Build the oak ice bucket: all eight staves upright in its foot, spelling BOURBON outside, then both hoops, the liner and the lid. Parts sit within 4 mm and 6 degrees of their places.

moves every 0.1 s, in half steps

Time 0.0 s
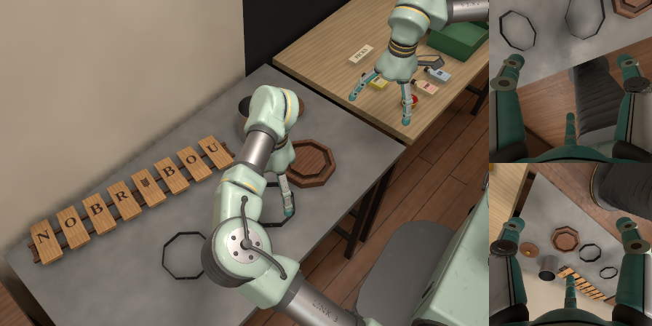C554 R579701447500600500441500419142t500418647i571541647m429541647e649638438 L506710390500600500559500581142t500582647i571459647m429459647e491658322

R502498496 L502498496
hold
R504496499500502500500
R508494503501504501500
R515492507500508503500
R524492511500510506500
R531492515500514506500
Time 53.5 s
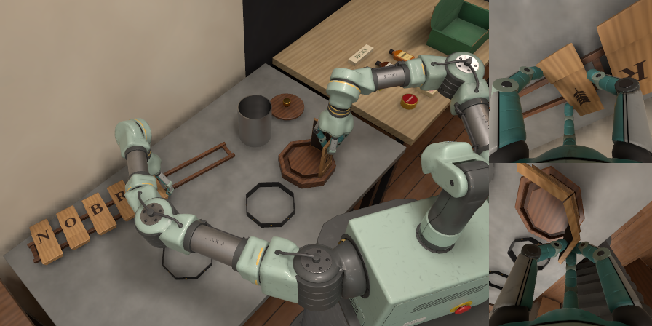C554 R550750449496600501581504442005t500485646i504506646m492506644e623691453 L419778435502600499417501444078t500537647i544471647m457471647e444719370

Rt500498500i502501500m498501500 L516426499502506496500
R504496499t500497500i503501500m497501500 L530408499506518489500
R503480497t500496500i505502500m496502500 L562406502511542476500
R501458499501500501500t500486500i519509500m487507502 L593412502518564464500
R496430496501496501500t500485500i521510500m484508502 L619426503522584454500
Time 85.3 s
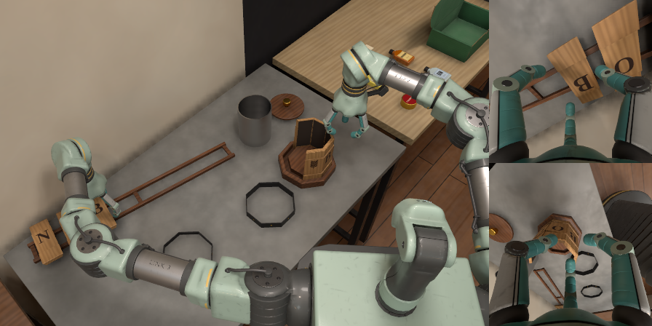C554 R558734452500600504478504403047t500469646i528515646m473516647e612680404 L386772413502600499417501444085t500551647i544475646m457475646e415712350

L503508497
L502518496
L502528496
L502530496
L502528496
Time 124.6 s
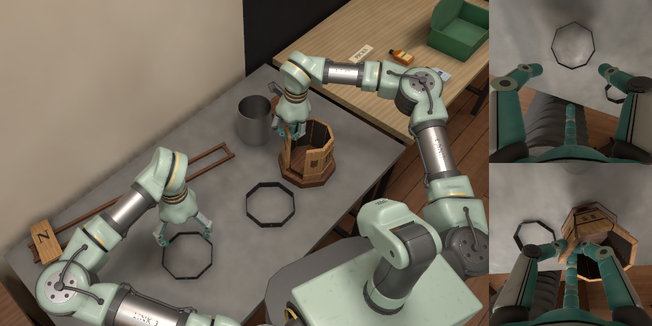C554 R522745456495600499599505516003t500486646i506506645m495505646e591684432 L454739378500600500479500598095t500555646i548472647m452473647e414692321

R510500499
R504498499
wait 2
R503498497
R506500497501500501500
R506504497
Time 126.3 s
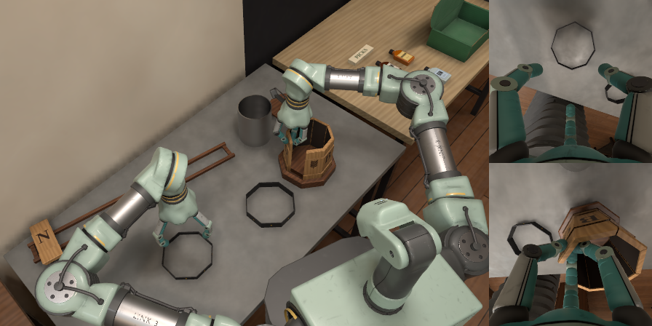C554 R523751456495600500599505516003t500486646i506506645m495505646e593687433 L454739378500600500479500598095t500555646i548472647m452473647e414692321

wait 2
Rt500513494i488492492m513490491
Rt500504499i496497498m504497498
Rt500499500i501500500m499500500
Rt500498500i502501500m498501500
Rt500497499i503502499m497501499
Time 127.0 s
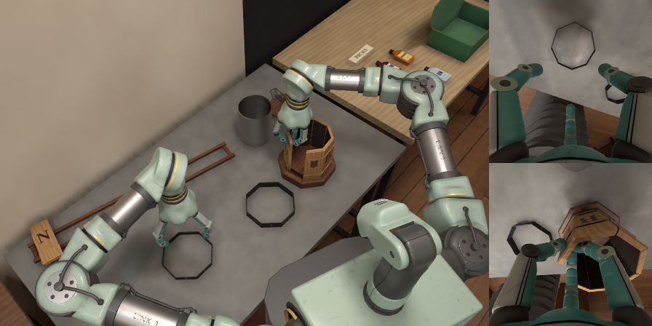C554 R523751456495600500599505516008t500483647i508507645m493507646e593687433 L454739378500600500479500598095t500555646i548472647m452473647e414692321

Rt500496499i504502500m496502499
Rt500491499i509504501m486506500
Rt500493500i509504502m488505501
Rt500497500i508503501
Rm496501501
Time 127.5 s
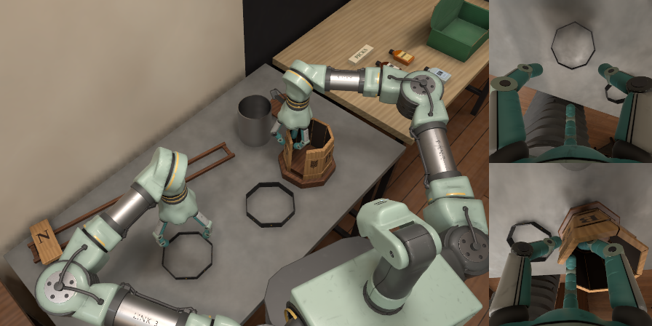C554 R523751456495600500599505516029t500476646i518511646m481512646e593687433 L454739378500600500479500598095t500555646i548472647m452473647e414692321

hold
hold
R501492499i501500501
R501478499
R501456499
R501430499
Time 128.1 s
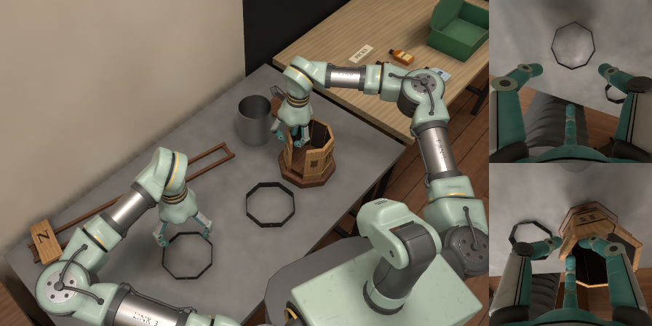C554 R523747456495600500599505516030t500476646i520512647m480512647e593686433 L454739378500600500479500598095t500555646i548472647m452473647e414692321

R501414499
R503418497
R503436497
R503462497
hold
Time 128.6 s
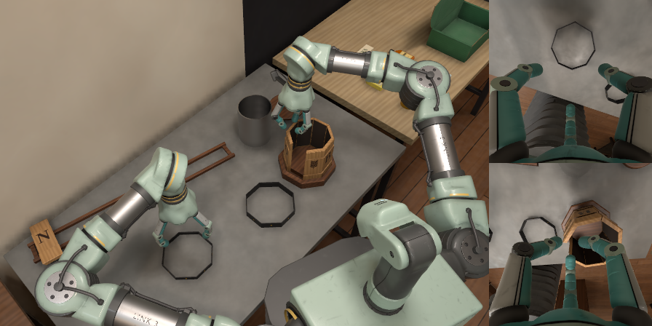C554 R523734456495600500599505516030t500476646i520512647m480512647e592677430 L454739378500600500479500598095t500555646i548472647m452473647e414692321

hold
hold
B500501499
B497503493
B493509482
B487515468
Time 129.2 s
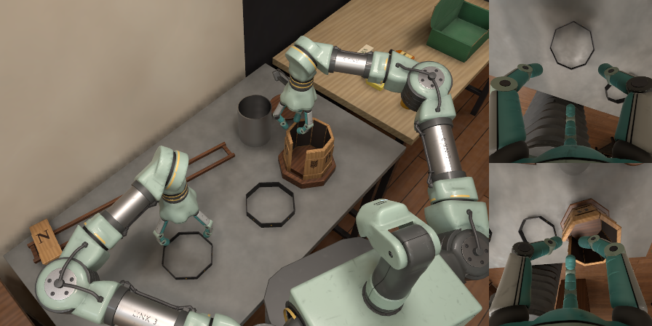C554 R525734456495600500599505514030t500476646i520512647m480512647e594677428 L454739379500600500481500598095t500555646i548472647m452473647e414692322

B483522455
R499494493 B478527444
B475532434
B472536426
B471539421
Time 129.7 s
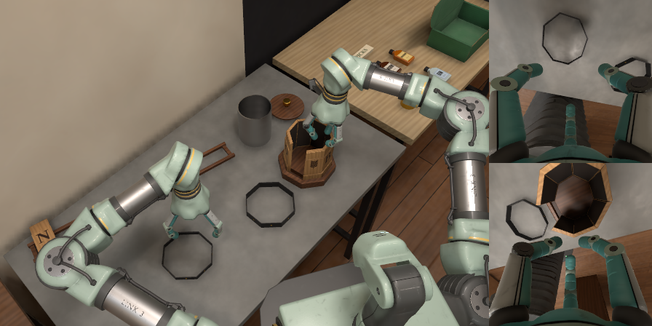C554 R546734442495600501600505494030t500476646i520512647m480512647e608677402 L462739381500600500501500600095t500555646i548472647m452473647e410692334

B470541418
B469542416
B470541417
B471539420
B473536426
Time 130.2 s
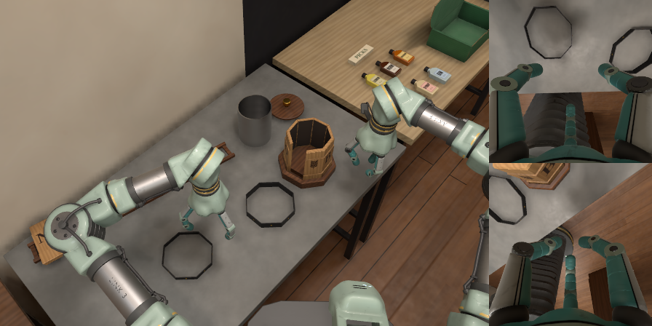C554 R570734418495600503594505466030t500476646i520512647m480512647e618677362 L472739383500600500529500596095t500555646i548472647m452473647e410692352

B475533434
B479528444
B483522455
B487515467
B492509480
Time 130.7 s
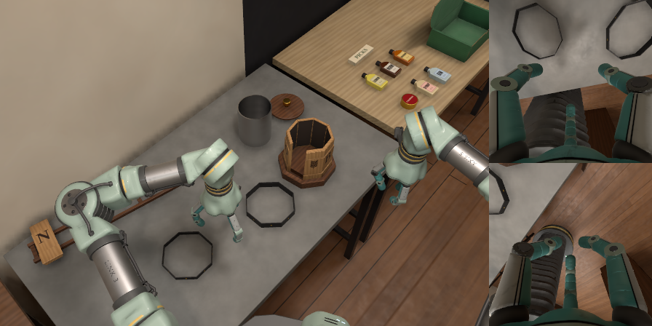C554 R581734399496600503586505449030t500476646i520512647m480512647e619677335 L478739383500600500546500589095t500555646i548472647m452473647e412692364

hold
hold
hold
hold
hold
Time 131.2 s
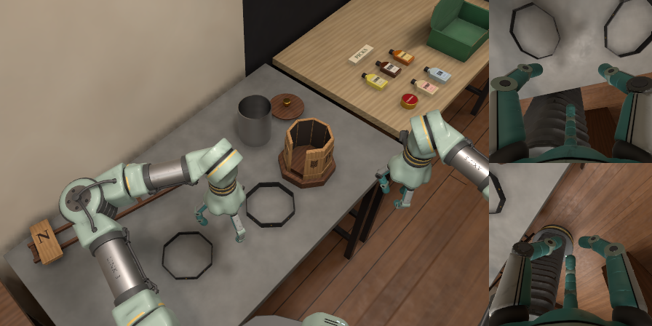C554 R583734398496600503585505448030t500476646i520512647m480512647e619677333 L480739383500600500547500588095t500555646i548472647m452473647e412692365

hold
hold
hold
hold
hold
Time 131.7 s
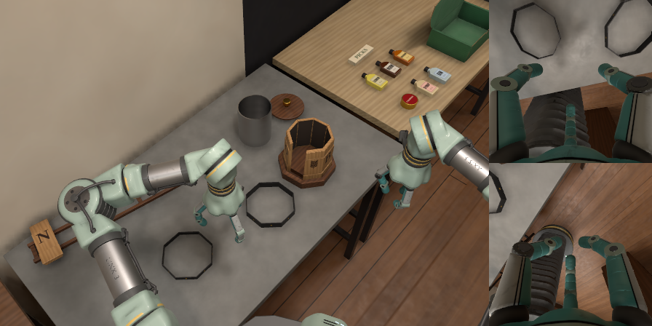C554 R583734397496600503585505448030t500476646i520512647m480512647e619677333 L479739383500600500547500588095t500555646i548472647m452473647e412692365

hold
Rt500497500i503501500m497501500 L482500498500488500500t500499500i498501500m502501500
Rt500492500i507504500m493504500 L459504500500474500500t500497500i496502500m504502500
Ri507504500m493504500 L421512504500452500500
L391518504500434500500t500497500i497502500
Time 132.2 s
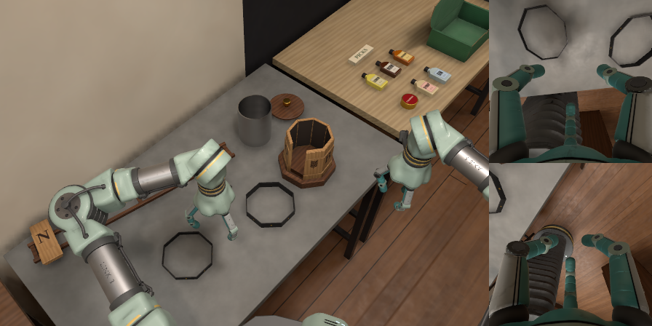C554 R583734397496600503585505448044t500469646i526515647m474515647e619677333 L471740383500600500532500595088t500553646i545474647m455474647e408694362

L364522505500418500500t500498500i496502500m504502500
L351524506500410500500t500491500i488507499m512507499
L347524507500408500500t500497500i496502500m504502500
L347526507499406501500t500501500i503499500m497498500
L347526507499406501500t500503500
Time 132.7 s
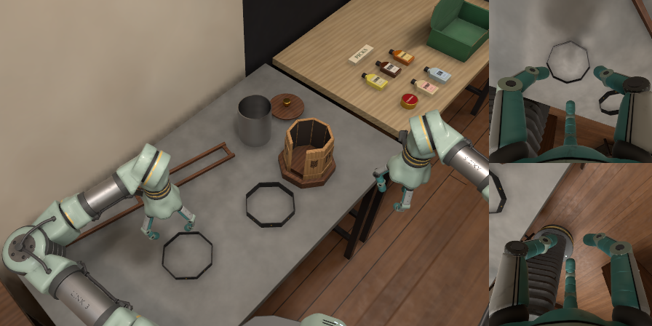C554 R583734397496600503585505448047t500469646i527516647m473516647e619677333 L440746385501600500468501595079t500549647i540477647m459477647e388701343

L347526507499406501500t500502500
L347524507499406501500m498499500
L347524507499406501500
L347524507499406501500
L346524509499406501500
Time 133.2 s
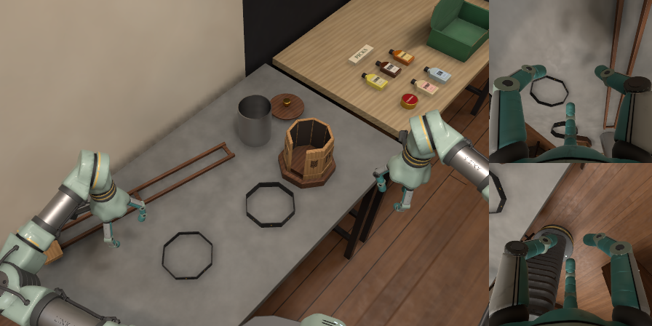C554 R583734397496600503585505448047t500469646i527516647m473516647e619677333 L408752387502600499415502552084t500550647i544475647m456475647e378705326

L346524509499408501500
L346524509500408503500
L347524507500408503500
L348526506500406503500
L351526506499408501500
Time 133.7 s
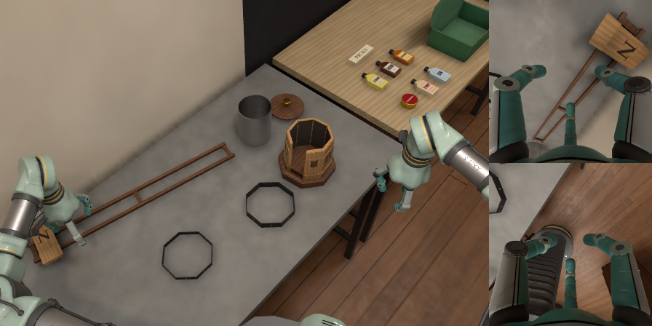C554 R583734397496600503585505448047t500469646i527516647m473516647e619677333 L375758390502600499401502486084t500550647i544475647m456475647e376707320

L358530508499412501500
L381542505499426501500
L408554505500442503500
L445558503500466503500
L476550501
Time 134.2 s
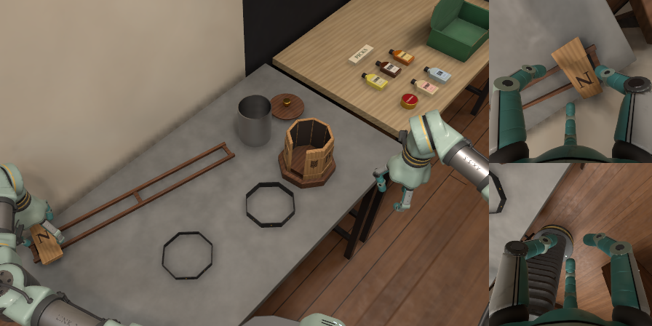C554 R583734397496600503585505448047t500469646i527516647m473516647e619677333 L353768391503600498417501444084t500550647i544475647m456475647e378708326

L494532500
L501514499501500501500
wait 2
L503496497
L503498497
L502508496
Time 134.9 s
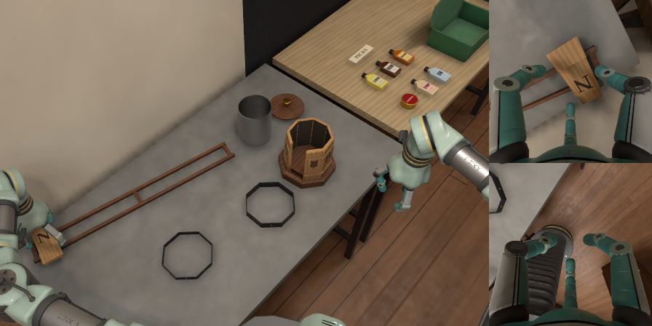C554 R583734397496600503585505448047t500469646i527516647m473516647e619677333 L353772391502600499417501444084t500550647i544475647m456475647e379709326

L502518496
L500526494
L503528494
L502526496
L503522497
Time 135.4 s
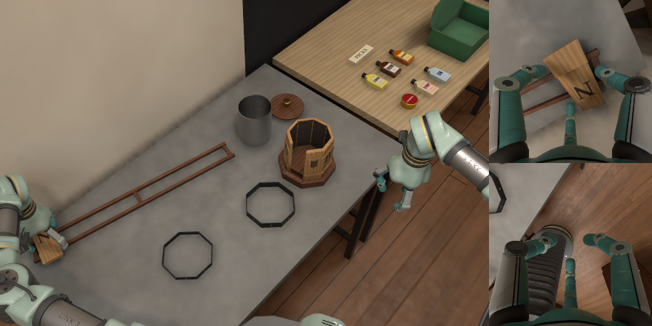C554 R583734397496600503585505448047t500469646i527516647m473516647e619677333 L353777391502600499417501444084t500550647i544475647m456475647e379710326

hold
L503504497
hold
hold
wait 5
Lt500487500
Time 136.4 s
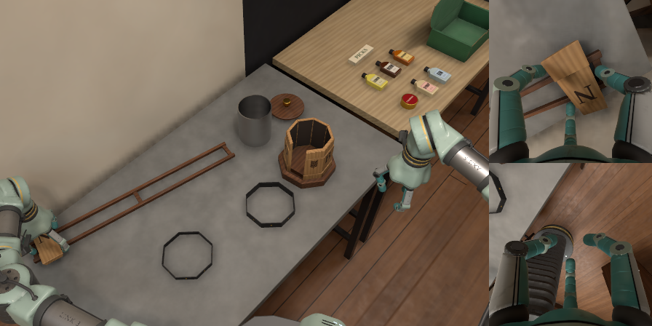C554 R583734397496600503585505448047t500469646i527516647m473516647e619677333 L353779391502600499417501444084t500550647i544475647m456475647e379711326

hold
Lt500488500
Lt500488499
Lt500487499
Li499502500
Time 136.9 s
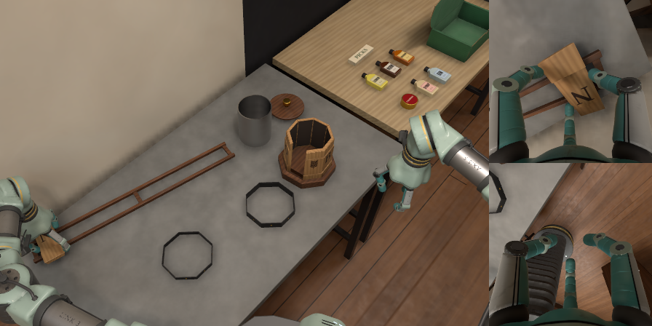C554 R583734397496600503585505448047t500469646i527516647m473516647e619677333 L353779391502600499417501444079t500539647i544472647m456472647e379711326

Lt500491499i499504500m501504500
Li499506500m501505500
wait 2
R499496496 L503476497
R496492493501500501500 L504452499
R492488488 L516424496500504497500
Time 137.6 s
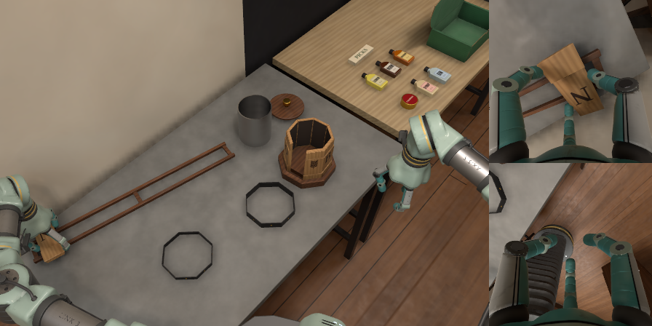C554 R582734397496600503585505448047t500469646i527516647m473516647e619677333 L353777391502600499417501444079t500538648i544471647m456471647e378710326

R489484486503500503500 L534410495500512494500
R483480483 L571416491500528486500
R479476481501498504500 L606430490499544479500
R474472478503498506500 L638448488498558472500
R471470475503498506500 L652460488499564467500
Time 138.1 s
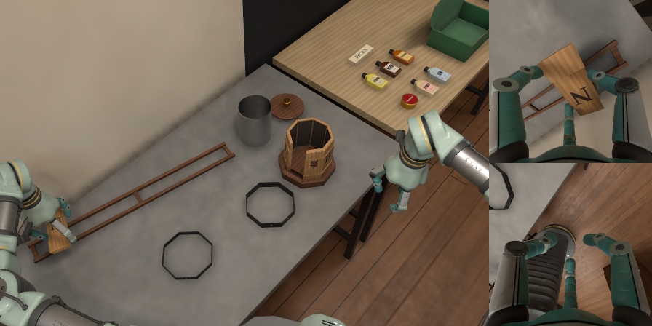C554 R578730394494600505586508449047t500469646i527516647m473516647e620675331 L368761390512599497408510463079t500538648i544472647m456471647e377707322

R468468472503498506500 L659466487500568465500
R465466469503498506500 L662468487500568465500
R463462469504498507500 L663466489500568465500
R463462469504498507500 L663468489502566465500
R463462469504498507500 L663468489507564463500
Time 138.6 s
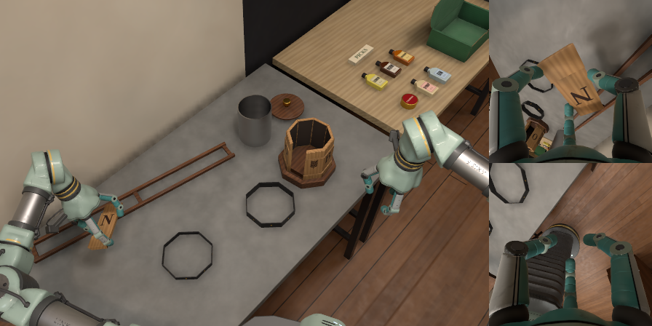C554 R571723389489599507586513450047t500469646i527516647m473516647e621672329 L402755387532594486406533509079t500538648i544472647m456471647e378707325

R464462468504498507500 L662468487510562461500
R463460466504498507500 L662468487515560458500
R463460466504498507500 L660468486518558455500e519504540
R463462469504498507500 L662468487520556454500e521504546
R463462469504498507500 L662468487521556452500
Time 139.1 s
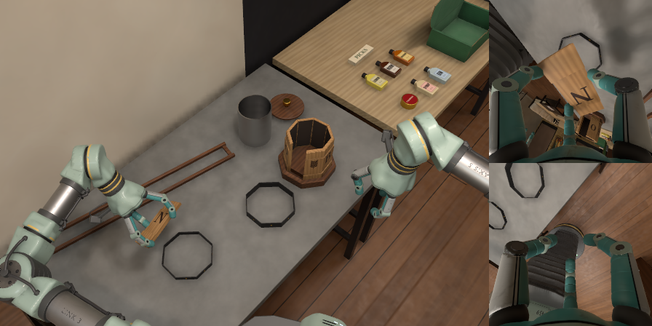C554 R562715383484598510586518452047t500469646i527516647m473516647e621669327 L436748385550584477433554551079t500538648i544472647m456471647e382708333

R463464469504498507500 L663468489521554452500
R463462469504500507500 L663470489524554453500
R463462469504498507500 L663470489524552453500
R463464469503498506500 L663470489528550451500
R465466469503498506500 L662468487531544448500
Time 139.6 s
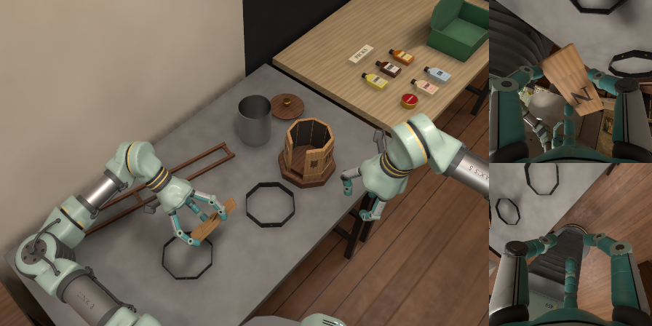C554 R554708377480597513585524454047t500469646i527516647m473516647e620666326 L470742382564569467478558578079t500538648i544472647m456471647e390712346

R468468472503498506500 L660468489534540446500
R472470477503500506500 L662468487535536444500e566538564
R477474478503500506500 L663470489538534444500e577544567
R481480483 L663470489538534444500e585546566
R485482484501498504500 L663470489538532444500
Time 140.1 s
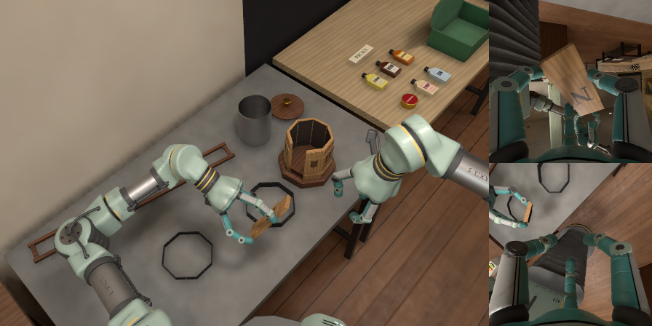C554 R548702373476596514584528454047t500469646i527516647m473516647e618664326 L504736380577551462521536591079t500538648i544472647m456471647e404720359

R489486488 L656472490537532446500
R493490490 L646474491532528450500
R496494493 L616478492528522460500
L585482494519514471500
L547488494512508483500
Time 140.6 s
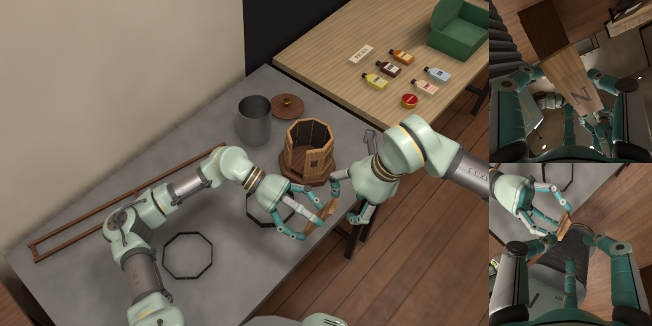C554 R546701372475596514585529455047t500469646i527516647m473516647e618663326 L532730378583533455546504589079t500538648i544472647m456471647e424729370

hold
hold
hold
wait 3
L500498497
L500500497
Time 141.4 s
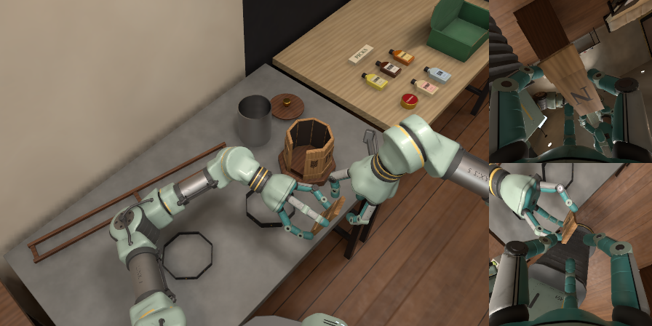C554 R546701371475596514585529455047t500469646i527516647m473516647e618663326 L534730378583531455548500588079t500538648i544472647m456471647e427730371

hold
hold
hold
B500500501
B502498508
B506494521
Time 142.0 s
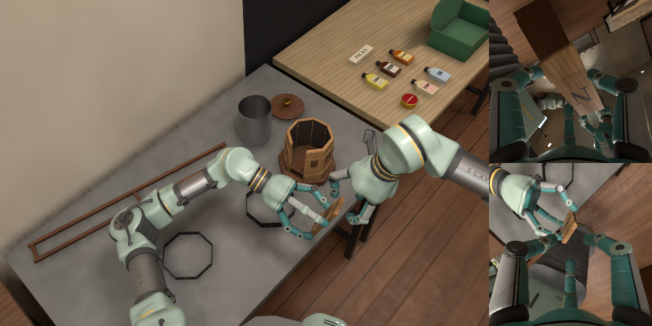C554 R546701372475596514585529456047t500469646i527516647m473516647e617663326 L534730378584531455547500588079t500538648i544472647m456471647e426730370

B510488536
B514484550
B518481563
B521479572
B522477578
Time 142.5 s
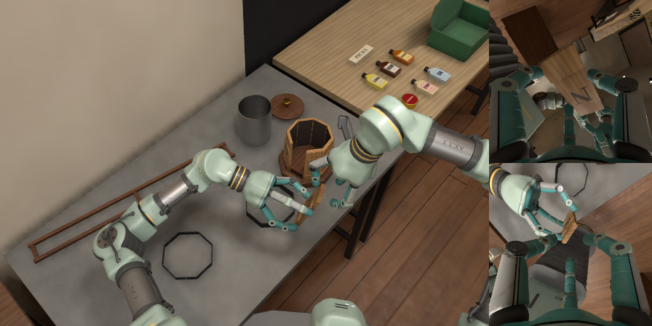C554 R536701382473596509591529471047t500469646i527516647m473516647e614663350 L523730386590532471531500595079t500538648i544472647m456471647e418730359

B522477580
L499496496 B522477578
B521478573
B519480565
B515484555
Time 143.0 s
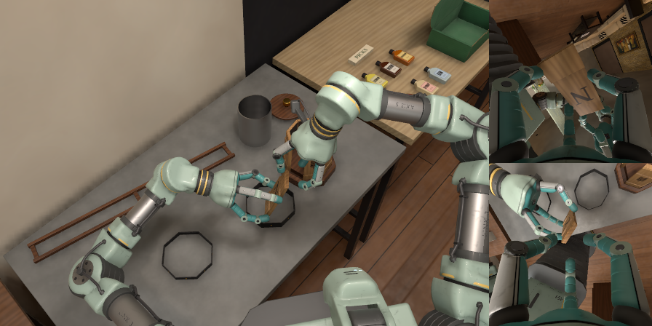C554 R518701392471596502596529496047t500469646i527516647m473516647e602663382 L504730393595532495505500600079t500538648i544472647m456471647e410730340

B511488541
R500496494 B507493526
hold
hold
hold
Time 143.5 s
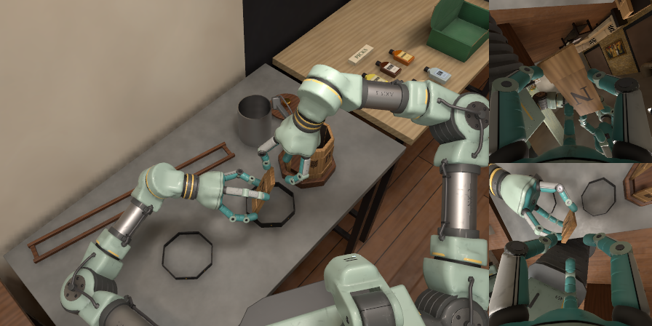C554 R512701394471596500596529504047t500469646i527516647m473516647e597663391 L498730394595531503497500600079t500538648i544472647m456471647e409730333

hold
hold
R491526505t500501501i498499500m502499500
R481552507501502501500t500504501i495497500m505497500
R474570505t500505500
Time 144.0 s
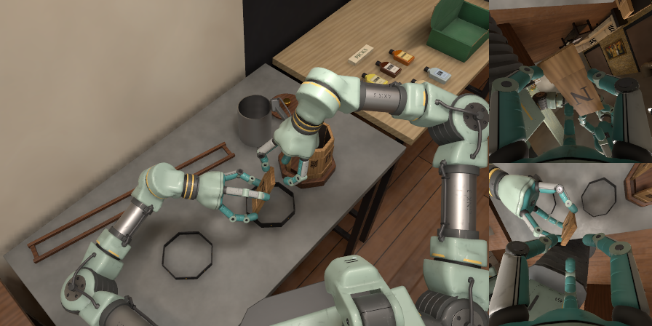C554 R511704395471596500596529503044t500470647i526515647m474515647e596665392 L498730394595531503497500600079t500538648i544472647m456471647e409730333

R477564502t500506500i495497500m505497500
R487540498t500506500i495497500m505497500
R494518497t500505500i495497500m505497500
Rt500506500i495497500m505497500
Rt500506500i495497500m505497500
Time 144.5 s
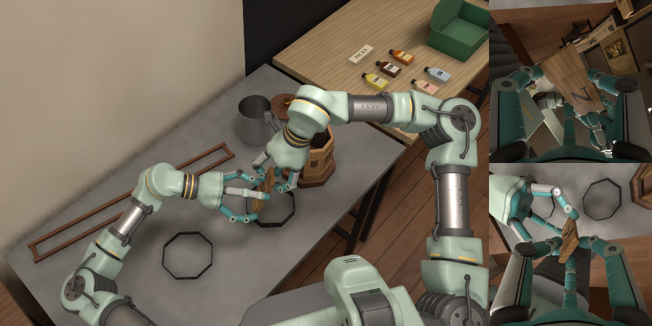C554 R507713395471596500596529503027t500478647i518510647m482511647e594669394 L498730394595531503497500600079t500538648i544472647m456471647e409730333

Rt500506500i495497500m505497500
Rt500506500i495497500m505497500
Rt500506500i495497500m505497500
Rt500506500i494497500m505497500
R503498497t500500499i499499499m506497499
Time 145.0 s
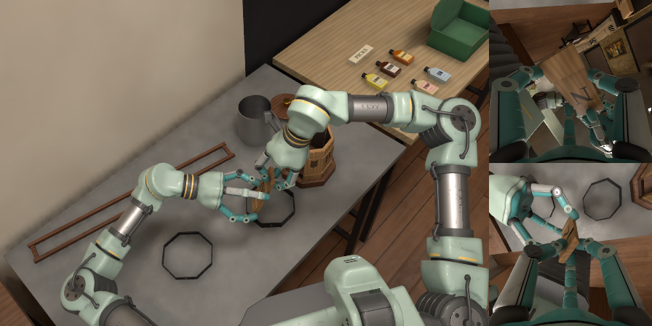C554 R507713395471596500596529503013t500486648i512508648m487508648e594669394 L498730394595531503497500600079t500538648i544472647m457471647e409730333

Rm506496499
Rm506495499
Rm506495499
Rt500504498i496497498m504496497
Rt500511495i488493494m511492492
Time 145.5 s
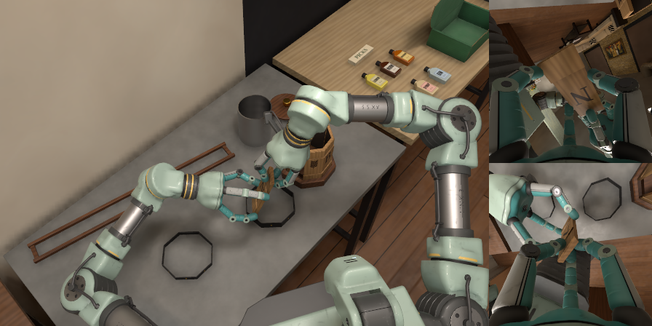C554 R507713395471596500596529503010t500484647i512507646m493505648e594670394 L498730394595531503497500600079t500538648i544472647m456471647e409730333

Rt500517491i481489488m518488486
Rt500519490i482489487m518487485 Lt500494499i499504500m501503500
Ri485489489 L502498496t500498500i500501500m500501500
L502498493t500501500i501500500m499500500
Ri486489490m516486487 Lt500502500i502499500m498499500
L502498493t500503499i504499500m497498500
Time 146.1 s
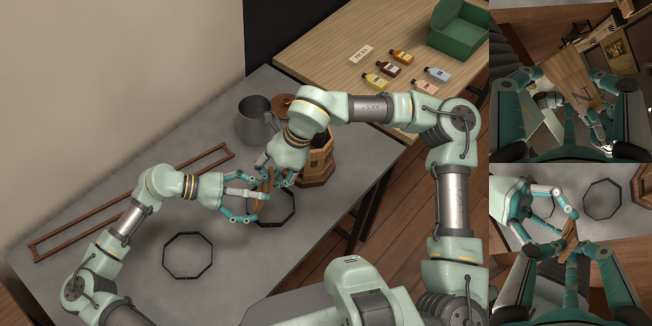C554 R507713395471596500596529503004t500486646i507505644m495505645e594670395 L498730394595531503497500600081t500540648i544471647m456471647e408730333

L502498493t500504499i505498500m496497500
R506496497t500517491i484490488m518487486 L499496493t500517498i510496500m491496500
R517498489 L483490494i508498500m494499500
R533500488500496500500 L462486495500500503500t500510499i503500500m498502500
R546514511503482494500 L429484492499500520500t500501500i498503500m502504500
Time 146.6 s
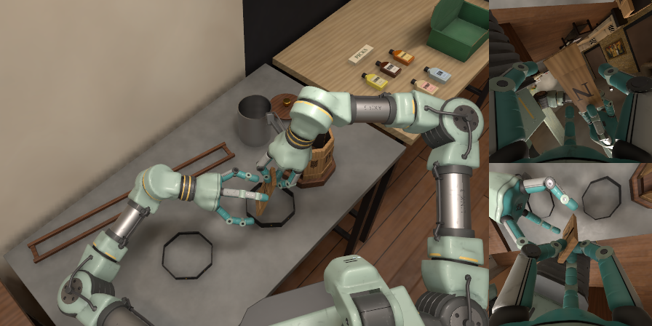C554 R509713394471596500596529503003t500485646i507505644m496505645e596670394 L495729393595532503497500600104t500557646i554468647m448469647e407729331

R553528547507462487500 L403490488499500542500i495503500m504504500
R546546586512444481500 L382500483500500572500i495504500
R532554613515434478500 L372516481497500596500
R524558627515428478500 L369522478497500610500
R521560632512426478500 L369526478496500614500
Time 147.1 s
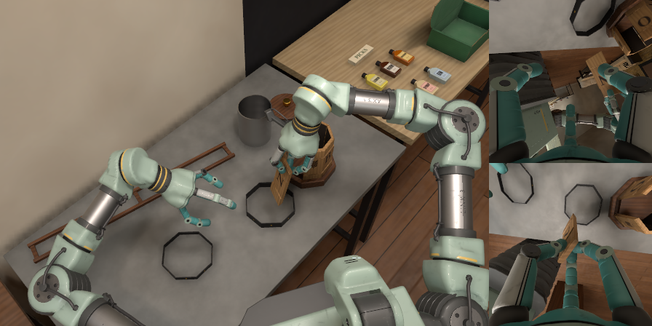C554 R518722411483598499590516540003t500485646i507505644m496505645e596672395 L471732390569573502497500600095t500555647i548472647m452472647e401708327

R522560631511426476500 L375526478496500612500
R522560628509430478500 L386524479496500606500
R525562614508440482500 L410520483498500585500
R526564594506456486500 L438514487498500562500
R525558564503474492500 L468508492499500537500
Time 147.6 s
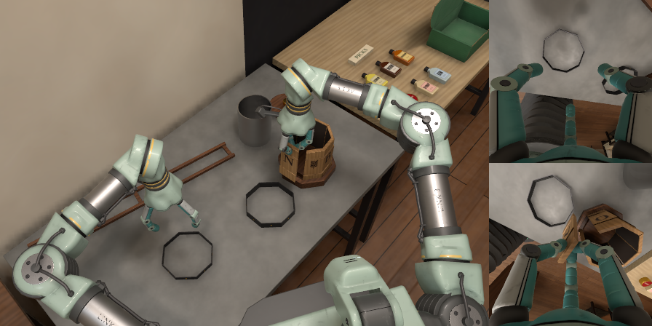C554 R523736437498600499564502577003t500485646i507505644m496505645e583677398 L447738386508600501496500600095t500555647i548473647m452472647e404688327

R520546539 L487502495
R514526517
hold
R504500499
hold
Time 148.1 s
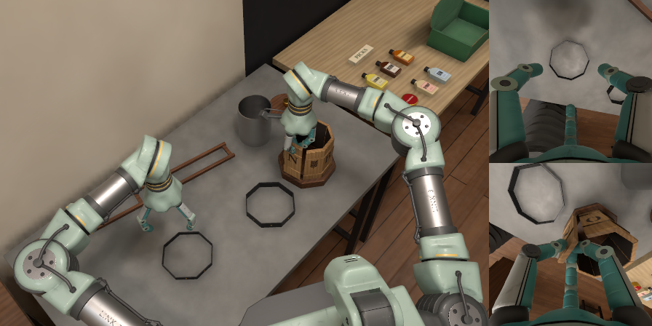C554 R525742443500600500560500580003t500485646i507505644m496505645e581681399 L445739386500600500496500600095t500555647i548473647m452472647e405686328

hold
R508504503498500504500
R514510509494500506500
R518512513494500506500
R518510516496500504500
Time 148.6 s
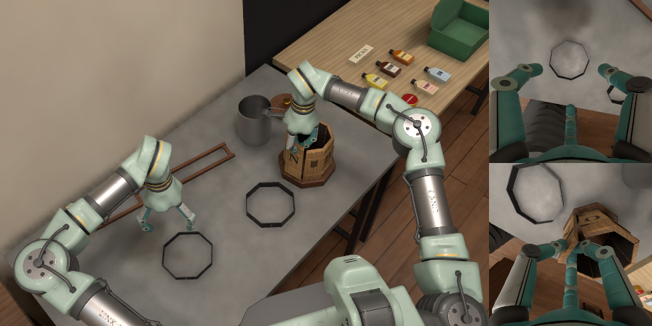C554 R527744444497600497559504580003t500485646i507505644m496505645e582682400 L445739386500600500496500600095t500555647i548473647m452472647e405686328

R517508515
R514506512
R510502507
hold
hold
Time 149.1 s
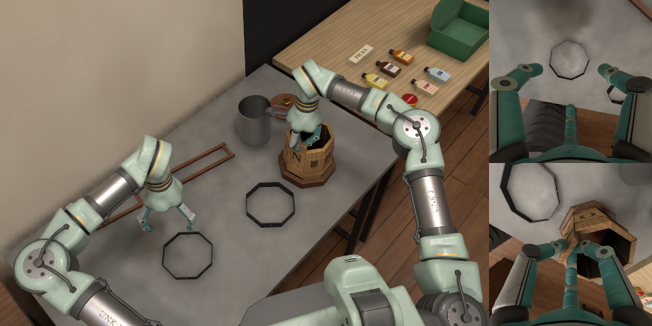C554 R529745447497600497559505580003t500485646i507505644m496505645e583684400 L445739386500600500496500600095t500555647i548473647m452472647e405686328

hold
R502498496
R503500497
R504504499497502500500
R504508499
R503512497
R503512497
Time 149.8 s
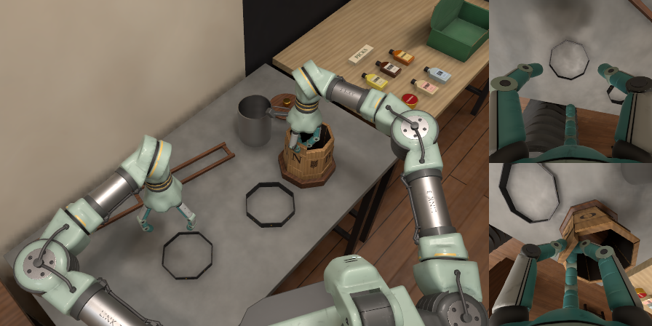C554 R529747447497600495560506580003t500485646i507505644m496505645e582685400 L445739386500600500496500600095t500555647i548473647m452472647e405686328

R503512497
R503512497
R502512496
R500512497
R501512499
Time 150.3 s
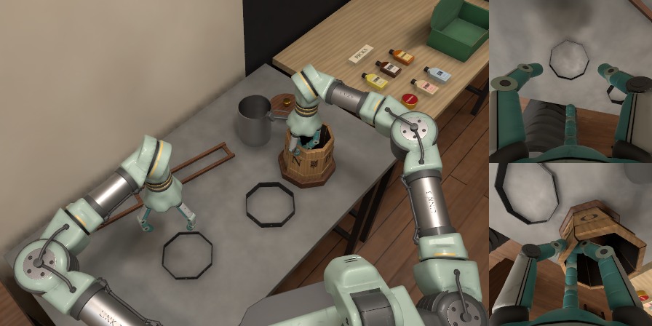C554 R529750447497600495560506580003t500485646i507505644m496505645e583687401 L445739386500600500496500600095t500555647i548473647m452472647e405686328

R501508499
R503504497
hold
hold
Rt500512494i489492493m513490491 L514504509503488494500t500498500i496502500m504502500
Rt500504499i497498498m504497498 L526512519506474489500t500491500i490506500m510506500
